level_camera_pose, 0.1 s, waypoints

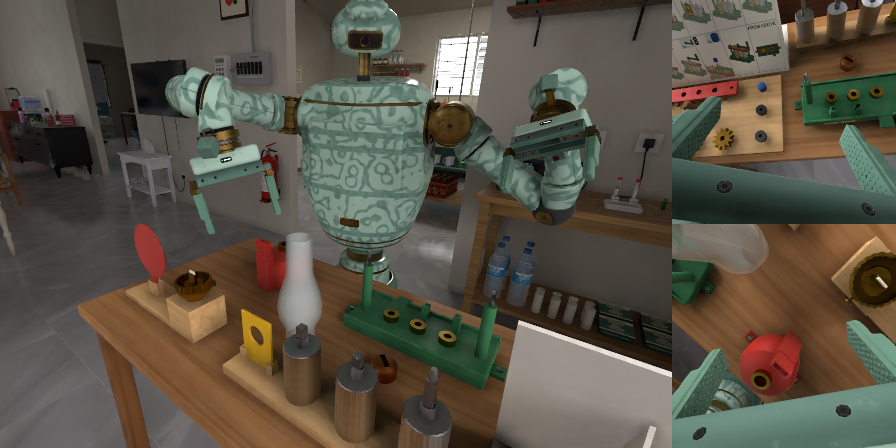R -162 202 575, 24 97 -4, -92 21 -33, 110. L 342 112 540, -36 64 -68, -64 36 68, 110. Base. Camera 1196, 1 35 94, 100 -2 0
R460551394524597496408521467110 L585528385464564432436536568110 B500500500

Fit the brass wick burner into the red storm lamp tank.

R446550389502600500401502483110 B500500501
